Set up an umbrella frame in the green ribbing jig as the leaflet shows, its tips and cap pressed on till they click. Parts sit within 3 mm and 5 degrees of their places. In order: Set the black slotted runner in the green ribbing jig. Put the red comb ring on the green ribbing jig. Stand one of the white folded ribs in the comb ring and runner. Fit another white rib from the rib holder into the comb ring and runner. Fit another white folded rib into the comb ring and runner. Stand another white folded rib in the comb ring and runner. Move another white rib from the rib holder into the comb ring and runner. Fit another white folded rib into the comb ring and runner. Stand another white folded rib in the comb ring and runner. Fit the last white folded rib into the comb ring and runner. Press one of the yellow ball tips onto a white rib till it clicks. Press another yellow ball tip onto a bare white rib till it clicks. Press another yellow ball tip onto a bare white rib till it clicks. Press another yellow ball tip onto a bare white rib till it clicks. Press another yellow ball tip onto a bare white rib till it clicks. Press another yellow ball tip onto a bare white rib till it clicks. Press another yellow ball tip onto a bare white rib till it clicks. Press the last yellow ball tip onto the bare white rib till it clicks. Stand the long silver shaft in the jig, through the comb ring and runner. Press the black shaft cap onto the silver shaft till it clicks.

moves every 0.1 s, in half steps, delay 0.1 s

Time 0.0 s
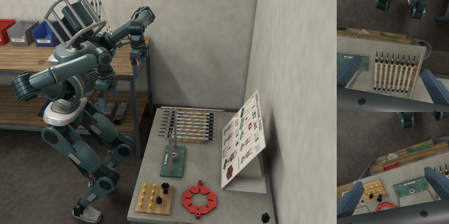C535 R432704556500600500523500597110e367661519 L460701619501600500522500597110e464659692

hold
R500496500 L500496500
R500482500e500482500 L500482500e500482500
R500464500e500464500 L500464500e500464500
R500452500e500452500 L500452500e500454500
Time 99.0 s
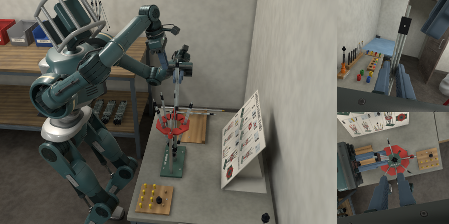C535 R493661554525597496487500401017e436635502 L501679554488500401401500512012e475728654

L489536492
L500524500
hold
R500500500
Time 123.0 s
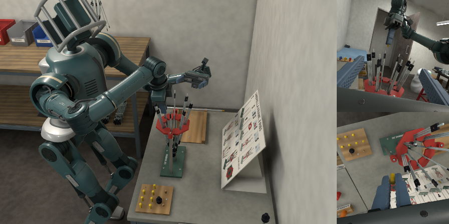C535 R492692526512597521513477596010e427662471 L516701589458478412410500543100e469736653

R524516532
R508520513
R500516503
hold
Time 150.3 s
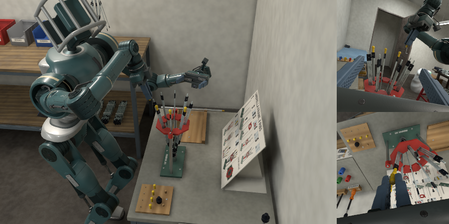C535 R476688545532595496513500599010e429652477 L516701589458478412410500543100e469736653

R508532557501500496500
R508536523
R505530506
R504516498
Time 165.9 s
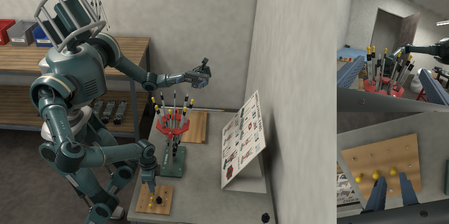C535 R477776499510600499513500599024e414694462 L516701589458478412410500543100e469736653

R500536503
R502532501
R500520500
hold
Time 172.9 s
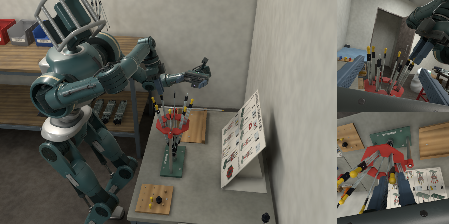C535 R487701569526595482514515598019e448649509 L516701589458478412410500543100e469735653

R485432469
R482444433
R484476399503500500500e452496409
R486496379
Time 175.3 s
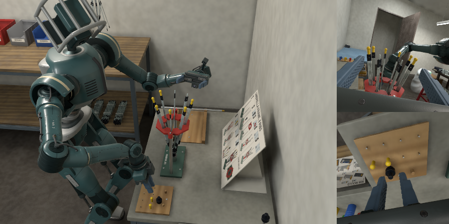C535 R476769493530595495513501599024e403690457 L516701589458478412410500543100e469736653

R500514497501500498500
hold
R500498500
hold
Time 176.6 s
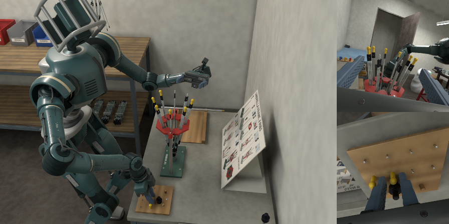C535 R477783490531595496513500599024e405693458 L516701589458478412410500543100e469735653

hold
hold
hold
hold
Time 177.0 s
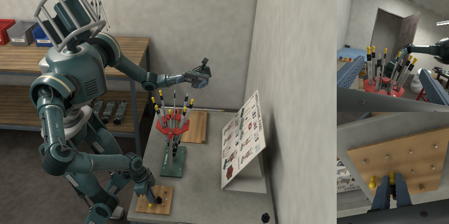C535 R477783490531595496513500599010e405694458 L516701589458478412410500543100e469736653

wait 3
R500478500
R502454501
R506422509499500502500
R510398517496500505500
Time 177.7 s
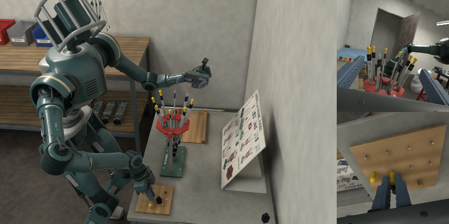C535 R477778490531595496513500599010e404692457 L516701589458478412410500543100e469736653

R514384525495500506500
R516382529495500506500
R517382532495500506500
R517380532495500506500e529446511
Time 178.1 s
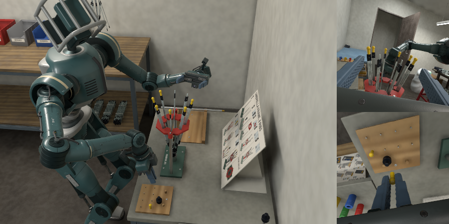C535 R479755495528596494513503599010e405684457 L516701589458478412410500543100e469736653

R516382529495500506500e533446516 Le501502498
R516380529495502506500e534450517
R518380530496502505500e538448523
R518384530496500505500e537446527
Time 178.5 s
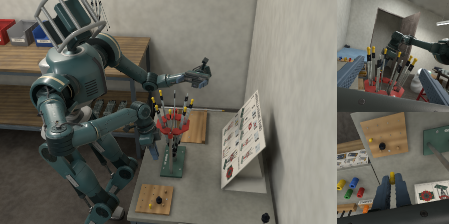C535 R483730502523597491512506599010e412673460 L516700589458478412410500543100e469735653

R521384535495500506500e543442536
R524386545495500506500e550440546
R533398561494500505500
R540414574495500504500
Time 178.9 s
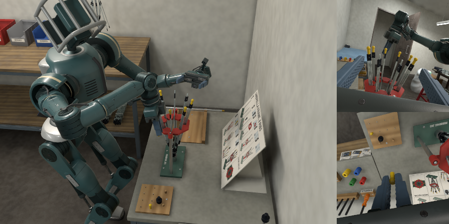C535 R487705510519597488512510599010e421661467 L516701589458478412410500543100e469736653

R549436590496500505500
R555456599496500505500
R559476607
R559488609496500502500
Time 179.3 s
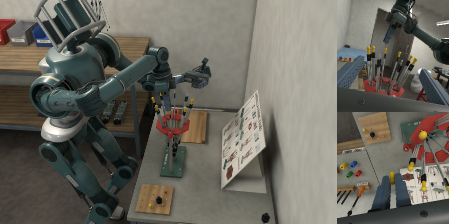C535 R496691527515598485511513599010e436652485 L516701589458478412410500543100e469736653

R559494609
R561496611499500502500
R561498611499500502500
R557502605496500502500
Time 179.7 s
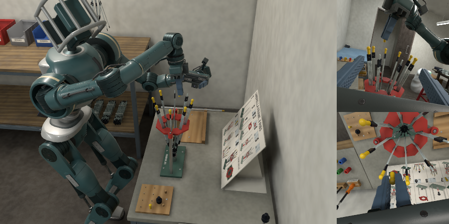C535 R507689547513598484511515598010e449650509 L516701589458478412410500543100e469736653

R539518575
R520532541
R507536510
R500528500
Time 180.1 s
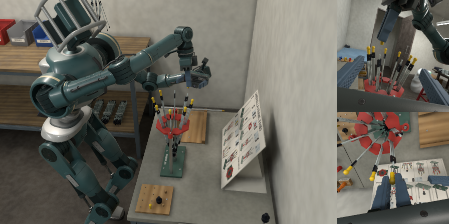C535 R517692567511598482511517598010e453653531 L516701589458478412410500543100e469736653

R497516498
hold
hold
hold
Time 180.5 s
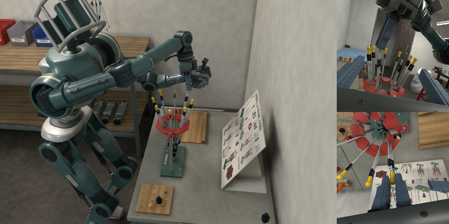C535 R517695567512598482511517598010e454655529 L516701589458478412410500543100e469736653

R501504498
R500508497501500498500
R498514496
R497514498
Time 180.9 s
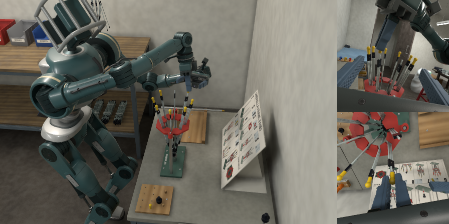C535 R517697567512598482511516598010e454655529 L516701589458478412410500543100e469736653

R497512498
R497510498
hold
hold
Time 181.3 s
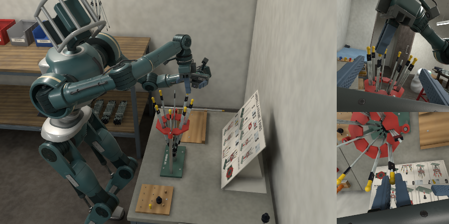C535 R516699566512598483511516598010e454656526 L516701589458478412410500543100e469736653

hold
R498514499
R497524498
R498530496
R497532493e501506488
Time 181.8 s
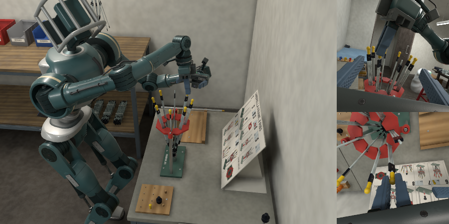C535 R516700566513598483511516598010e454656525 L516701589458478412410500543100e469736653

R497530493
R498524496
hold
hold
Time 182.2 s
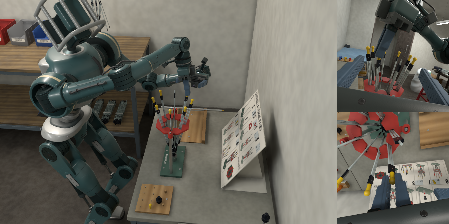C535 R516701566514598483512516598010e454656524 L516701589458478412410500543100e469736653

R498512499
R500502500
R500502500
R500502500499498502510
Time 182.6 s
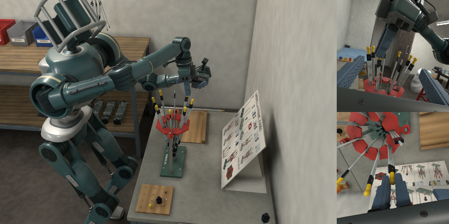C535 R516701566513598482512516598010e454656525 L516701589458478412410500543100e469736653

R500502500500498500509
R500500500
hold
R500492497500500500504
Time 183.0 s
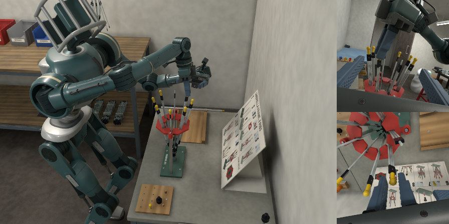C535 R516701566513598483511516598020e454656525 L516701589458478412410500543100e469736653

R496462485
R490434466
R470444432503502500500
R450478402
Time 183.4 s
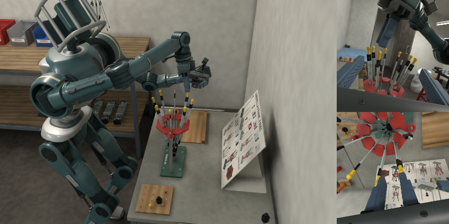C535 R514692561513598483511516598024e453653523 L516701589458478412410500543100e469736653

R440496385503500500500
R437500385503500500500
R438502388
R439508387503500502500
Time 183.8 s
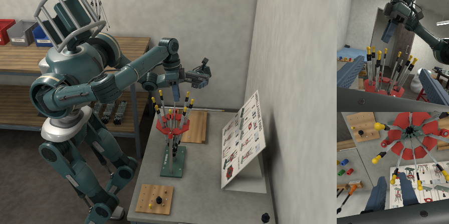C535 R502691538514598485511513598024e444651498 L516701589458478412410500543100e469736653

R442522389504500501500
R444542393504502501500
R450566405504502501500e425540419
R460586419504500501500
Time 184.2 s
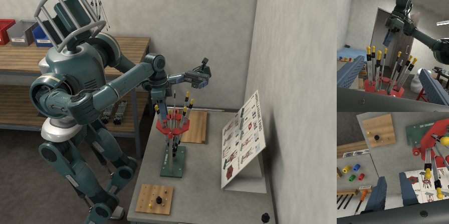C535 R490697515514598488512511599024e429656476 L516701589458478412410500543100e469736653

R469602433503500500500
R475612445503500500500
R480616453506500499500
R480620456506500499500
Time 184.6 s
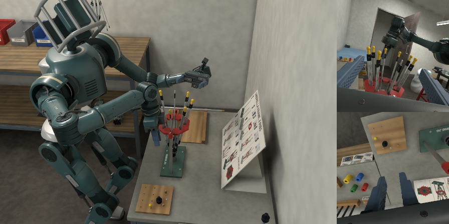C535 R484719502515598490512508599024e417667464 L516701589458478412410500543100e469736653

R482620457506500499500e462546477
R482620460504500498500
R483618458504500498500
R482618457504500498500
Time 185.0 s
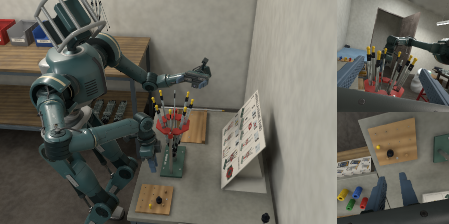C535 R480744493516599494512504599024e409677458 L516701589458478412410500543100e469736653

R482620457506500499500
R484614461506500499500
R486598465
R489572475501500498500
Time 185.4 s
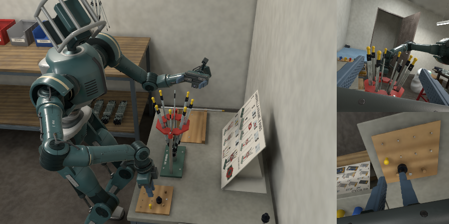C535 R476768484516599497513501599024e404687457 L516701589458478412410500543100e469736653

R493540485501500498500e497510500
Re500498500
hold
hold
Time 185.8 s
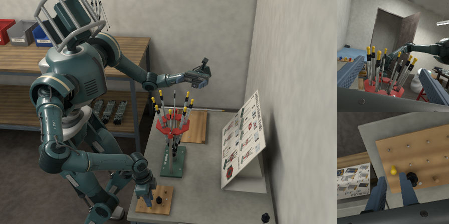C535 R475776481517599498513500599024e403690457 L516701589458478412410500543100e469736653

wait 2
R500514503
R500528503
R499536502
R499530502
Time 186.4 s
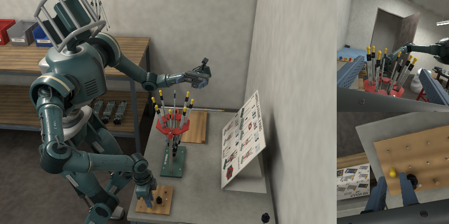C535 R475777482517599498512500599024e404691457 L516701589458478412410500543100e469736653

R499518502
R502506501
hold
R500500500500500500476
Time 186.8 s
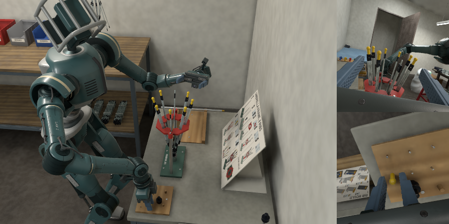C535 R475783482517599498513500599024e405693458 L516701589458478412410500543100e469736653

hold
hold
hold
hold
